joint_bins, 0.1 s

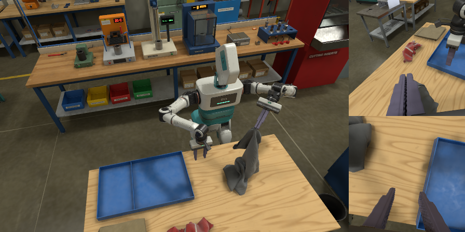R joints 112 49 -96 85 -76 101 -143, 500 -299 222, 0 0 -100, 0 -100 0, 50. L joints 110 38 -67 94 100 -68 12, 535 28 448, 49 -65 -57, -80 -60 0, 2. Torso joints 330. Base. Camera 1239 -601 1386, -70 14 -70, 24 97 -4

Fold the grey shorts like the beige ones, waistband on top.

128 128 128 128 128 128 128 99 131 126 129 125 128 130 128 9 128 128 128 128
